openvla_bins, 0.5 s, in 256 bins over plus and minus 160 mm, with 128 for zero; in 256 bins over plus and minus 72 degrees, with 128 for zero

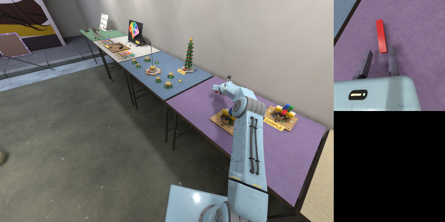R 442 -180 981, 21 -17 96, 97 18 -18, 40. Camera 617, 0 -71 -71

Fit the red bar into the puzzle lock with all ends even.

124 134 157 129 126 127 140
